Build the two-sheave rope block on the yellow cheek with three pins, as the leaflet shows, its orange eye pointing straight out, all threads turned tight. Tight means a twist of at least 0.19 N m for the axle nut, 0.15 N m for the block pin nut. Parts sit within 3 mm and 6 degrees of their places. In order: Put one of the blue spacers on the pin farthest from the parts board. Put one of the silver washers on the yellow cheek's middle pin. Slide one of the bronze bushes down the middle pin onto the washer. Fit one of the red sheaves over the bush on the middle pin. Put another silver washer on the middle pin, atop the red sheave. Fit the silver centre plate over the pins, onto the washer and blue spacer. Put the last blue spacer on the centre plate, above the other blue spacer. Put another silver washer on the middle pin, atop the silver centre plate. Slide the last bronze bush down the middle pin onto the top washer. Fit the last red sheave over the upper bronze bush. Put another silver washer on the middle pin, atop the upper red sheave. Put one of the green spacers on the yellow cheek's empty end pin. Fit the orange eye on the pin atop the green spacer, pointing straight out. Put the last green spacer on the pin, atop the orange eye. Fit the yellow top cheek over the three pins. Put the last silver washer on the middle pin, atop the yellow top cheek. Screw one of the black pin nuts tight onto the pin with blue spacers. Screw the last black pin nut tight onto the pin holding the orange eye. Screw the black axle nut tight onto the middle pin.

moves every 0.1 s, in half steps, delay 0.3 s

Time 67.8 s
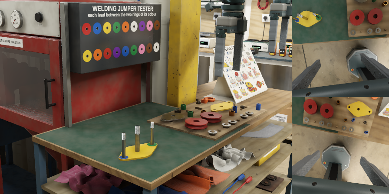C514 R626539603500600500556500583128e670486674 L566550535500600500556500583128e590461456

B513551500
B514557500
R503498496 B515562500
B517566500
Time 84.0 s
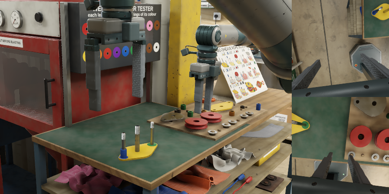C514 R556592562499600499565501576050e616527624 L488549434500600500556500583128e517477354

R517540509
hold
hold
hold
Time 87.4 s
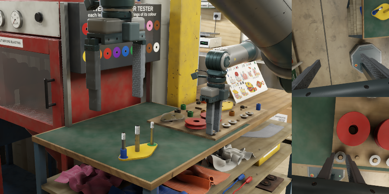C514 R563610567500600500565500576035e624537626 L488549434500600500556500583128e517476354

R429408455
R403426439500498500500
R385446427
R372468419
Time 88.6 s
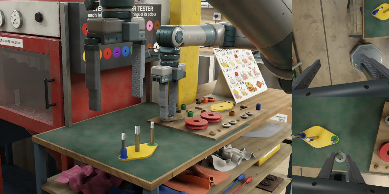C514 R515590537501600499564500577035e574524598 L488549434500600500556500583128e517476354

R432500460
R459500477
hold
hold
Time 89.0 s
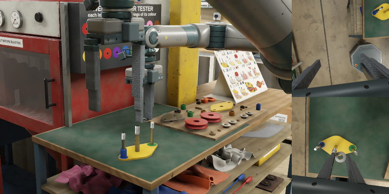C514 R499589528501600499563500577035e564524586 L488549434500600500556500583128e517476354

hold
hold
R504508501
R506516499502498500500
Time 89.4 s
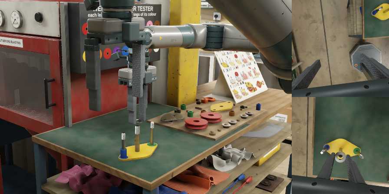C514 R495590526500600499563501577035e561524581 L488549434500600500556500583128e517476354

R506524499
R506526501
R504532501500500500500
R502542500
R502556500
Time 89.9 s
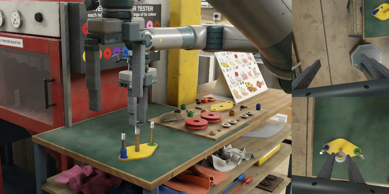C514 R495592525500600500563500578035e561526581 L488549434500600500556500583128e517476354

R502568500
R504574501
R504576501
R504566501
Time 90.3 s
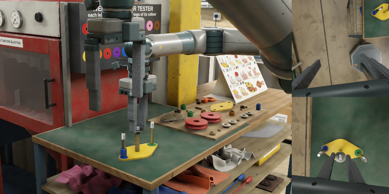C514 R495600525500600500563500578035e561531580 L488549434500600500556500583128e517476354

R502552500500500500511
R502530500
R502514500
hold
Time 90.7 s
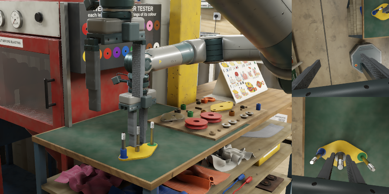C514 R495610525500600500563500578035e561536580 L488549434500600500556500583128e517476354

hold
hold
hold
hold
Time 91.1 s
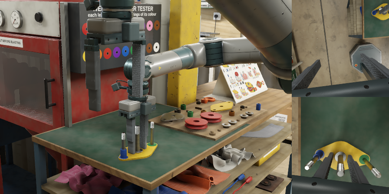C514 R495615525500600500563500578046e561539579 L488549434500600500556500583128e517476354

R502482500
R502462500
R502430500
R504406501
R506386503
R510380510
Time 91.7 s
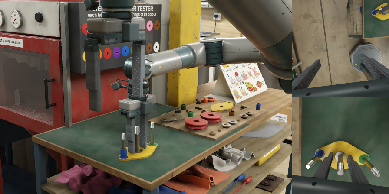C514 R495613525500600500563500578046e561538579 L488549434500600500556500583128e517476354

R530392540
R552416574
R575448608
R589474629500500500497
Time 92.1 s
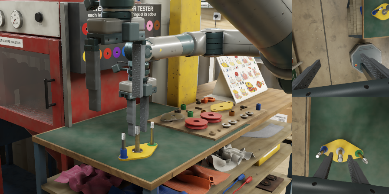C514 R496595526500600500563500578046e562526582 L488549434500600500556500583128e517476354

R594490638
R596496640
R596498640
R598500641
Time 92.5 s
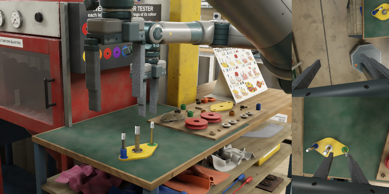C514 R507586543499600500563500578043e575522599 L488549434500600500556500583128e517476354

R597500643
R599500643
R599500643
R597500643500500498497e629500555
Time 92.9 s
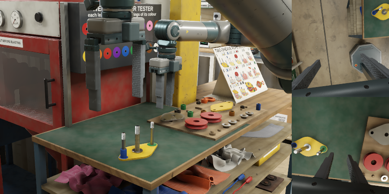C514 R519586562499600500563500578043e590523611 L488549434500600500556500583128e517477354

R597500643e628500546
R596500640e625496538
R596504638
R592510636
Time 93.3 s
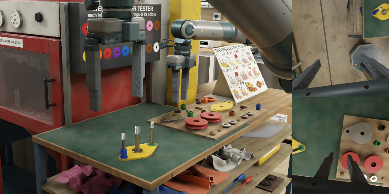C514 R536586588500600500563500578040e617524624 L488549434500600500556500583128e517477354

R589520631
R585532622
R573552606
R560566587
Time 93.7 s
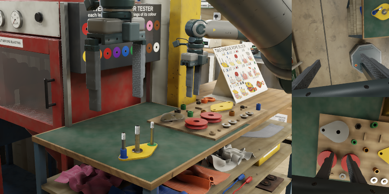C514 R551587610500600500563500578040e636524629 L489549434500600500556500583128e517477354

R542570560
R524562535
R512542514
hold
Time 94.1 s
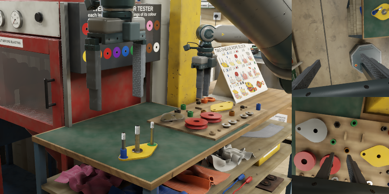C514 R562596627500600499563500578040e648529630 L489549434500600500556500583128e517477354

hold
R502500498
hold
hold
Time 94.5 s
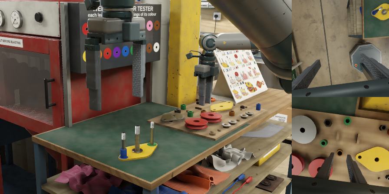C514 R564603630500600500563500578040e649531630 L488549434500600500556500583128e517477354

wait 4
R498508498
R495520495500500502500
R494534497e492510499
R496540497e494510499
R500540500
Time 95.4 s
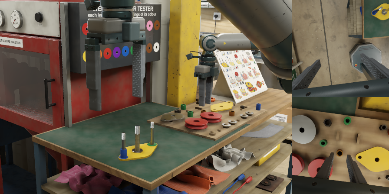C514 R564603630500600500563500578040e649531630 L489549434500600500556500583128e517477354

R502536498
R502522498
hold
hold
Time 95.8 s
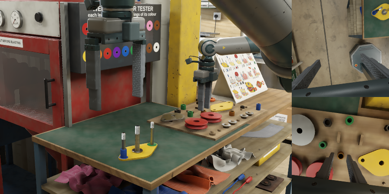C514 R563610630500600500563501578040e648533630 L489549434500600500556500583128e517477354

R500500498500500500474
hold
hold
R502498500
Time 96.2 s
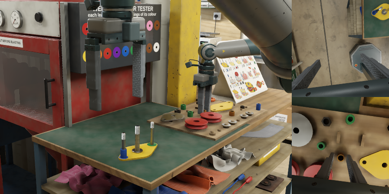C514 R563612630499600500563501578040e648534629 L489549434500600500556500583128e517477354

hold
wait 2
R502480498
R501460496
R496428489
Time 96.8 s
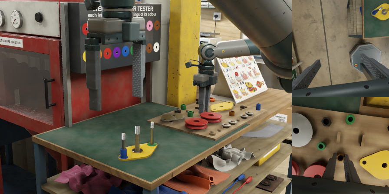C514 R563612630500600500563501578022e648534629 L489549434500600500556500583128e517477354

R488404478
R471396454
R456400427
R436422400
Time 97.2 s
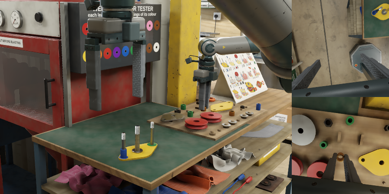C514 R563606629499600500563501578022e648532630 L489549434500600500556500583128e517477354

R423444379e398474491
R414466365
R411482359500500500500
R407492354
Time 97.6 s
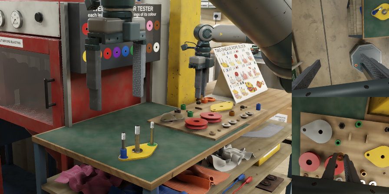C514 R555591618499600500563500578022e642526630 L489549434500600500556500583128e517477354

R408498352
R408498352
R408500352e360500441
R408498352e362496432
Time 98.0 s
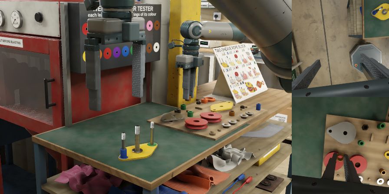C514 R539588593500600501563500578022e617524625 L488549434500600500556500583128e517476354

R407498354e361496421
R407498354e365498412
R407498354e370500405
R407498354
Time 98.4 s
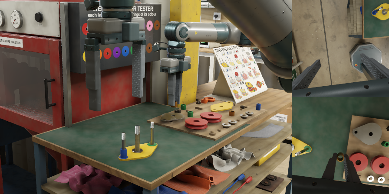C514 R523588569500600501563499578022e595524614 L488549434500600500556500583128e517476354

R407498354
R414498363
R422498375
R438498400
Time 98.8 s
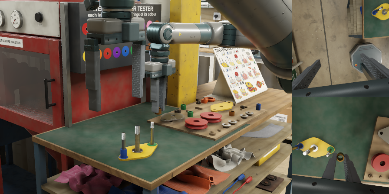C514 R508588546501600500563499578022e575523598 L488549434500600500556500583128e517476354

R454498425
R475498457
R489498480
hold
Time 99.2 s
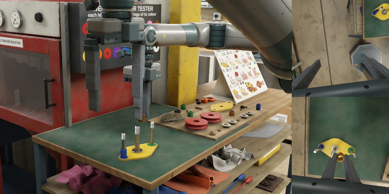C514 R497588528500600501563499578022e562523583 L488549434500600500556500583128e517476354

hold
hold
hold
hold
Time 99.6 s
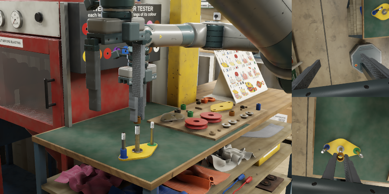C514 R495588525500600500563500578022e560523580 L488549434500600500556500583128e517476354

hold
R504498503
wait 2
R504498501
hold
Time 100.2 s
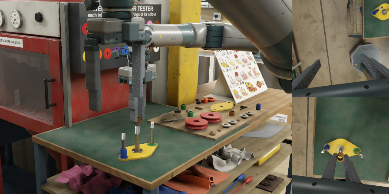C514 R495588525500600500563500578022e560523580 L488549434500600500556500583128e517476354

hold
R506506501
R508516501
R508526501
R506532501
R504548501
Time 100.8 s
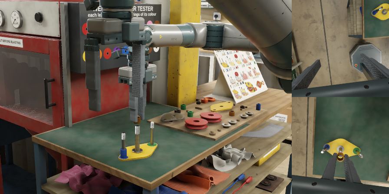C514 R495588525500600500563500578022e561524581 L488549434500600500556500583128e517476354

R504564501
R504580501
R504584501500500498500
R504576501
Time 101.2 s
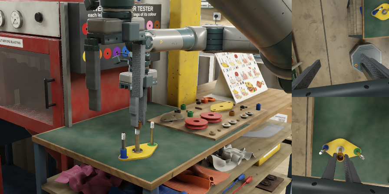C514 R496595525499600500563500578022e561528581 L488549434500600500556500583128e517476354

R504562501500500500512
R504538501500500500500
hold
hold
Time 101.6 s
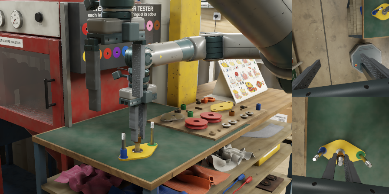C514 R496608526500600500563500578022e561536580 L488549434500600500556500583128e517476354

hold
hold
R502482500
R504464501
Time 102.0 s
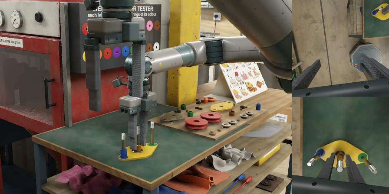C514 R496611526500600500563500578034e561537580 L488549434500600500556500583128e517476354

R504434499
R504412501
R506392501
R511388508500502500510
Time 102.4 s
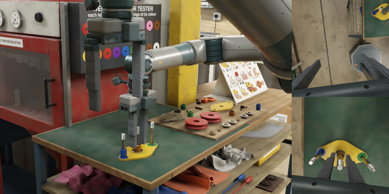C514 R496609526500600500563500578034e561536580 L488549434500600500556500583128e517476354

R535406534500508500500
R562432565500514500511
R589462594500520500500
R605480611500524500511
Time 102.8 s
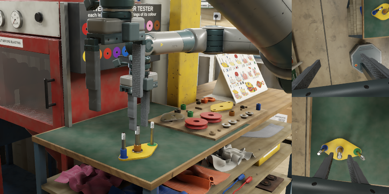C514 R496593526500600500563500577044e561527581 L488549434500600500556500583128e517476354

R612492619500524500500
R613496619500526500512
R613500619500526498500
R614502617498526498510
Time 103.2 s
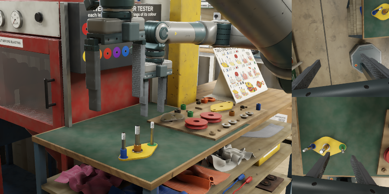C514 R511586543499600501572500569066e576523599 L488549434500600500556500583128e517476354

R612506617498524498500
R608512614500524498509
R603522609500522498500e627508562
R596534602500522498506
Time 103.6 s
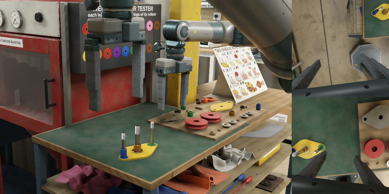C514 R527586559499600500580501559088e590523611 L488549434500600500556500583128e517477354

R584550588500518500500
R569564573500516500500
R548566549
R527560529
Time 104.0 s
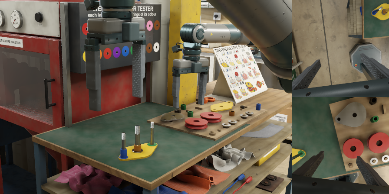C514 R544591579500600500588500548103e616526624 L488549434500600500556500583128e517477354

R514540513
hold
hold
hold
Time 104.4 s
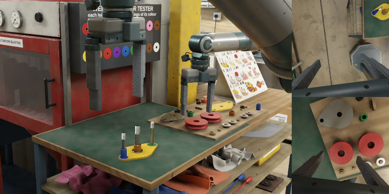C514 R550601585500600500590500544103e624531626 L489549434500600500556500583128e517477354

hold
R502512500
R502526500
R502540500
R502544500
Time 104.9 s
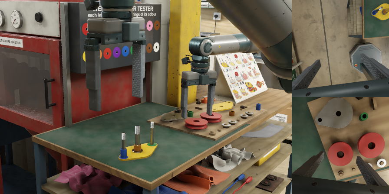C514 R550602585500600500590500544103e625532626 L488549434500600500556500583128e517477354

R502542500
R504538501500502500500
R504526501
hold
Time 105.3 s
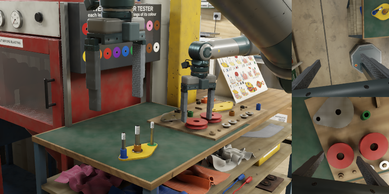C514 R550607585500600500590500544103e625534626 L488549434500600500556500583128e517477354

R502504498500500500500
R502498498500500500477
hold
hold
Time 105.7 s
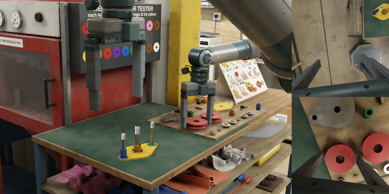C514 R550612585500600500590500543103e625537626 L488549434500600500556500583128e517477354

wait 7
R500480498
R500460498
R493428491
R483404479
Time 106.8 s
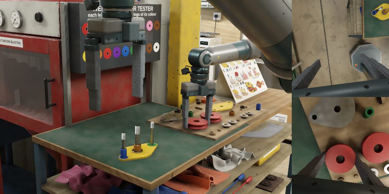C514 R550612585500600500590500543090e625537626 L488549434500600500556500583128e517477354

R463390457e440446486
R441396433500502500500e411444475
R420418411e383454460
R405442394500504500500e365472444
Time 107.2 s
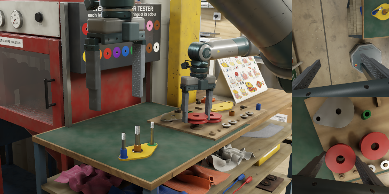C514 R549603584500600500590500543090e621531625 L489549435500600500556500583128e517477354

R396466385500504500500e359482433
R391480378500504502500
R390488375500504502500
R390492373500504502500
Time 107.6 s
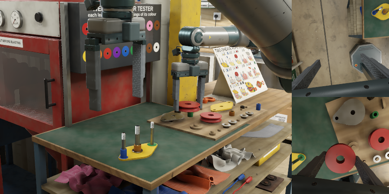C514 R536591570501600500591499542090e602526618 L488549434500600500556500583128e517477354

R390492373500506502500
R390494375
R396494383500504502500
R407494395500504502500
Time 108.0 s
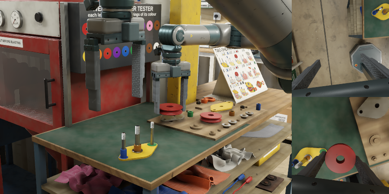C514 R518590550501600500592499540090e580525603 L488549434500600500556500583128e517477354

R425494416
R446494438
R470494464
R487494483
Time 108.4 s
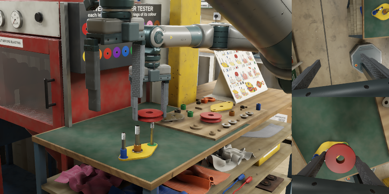C514 R501590531501600500593499537090e564525585 L488549434500600500556500583128e517476354

hold
hold
hold
hold
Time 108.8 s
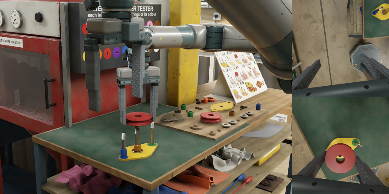C514 R495590525501600500593499537090e560525580 L488549434500600500556500583128e517476354

R504504503
R503516505500502502500
R505532505
R504542503
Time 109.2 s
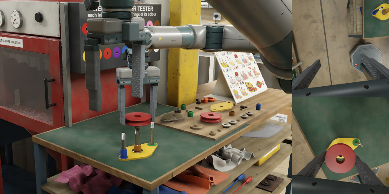C514 R495590525501600500593500537090e560525580 L488549434500600500556500583128e517476354

R504548501
R504550501
R502550500
R504548501
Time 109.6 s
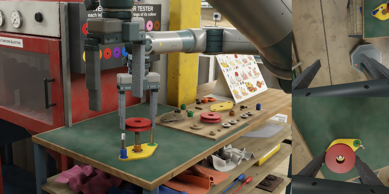C514 R495597526500600500593500536090e561529581 L488549434500600500556500583128e517476354

R504542501
R504532501
R504520501
R504512499
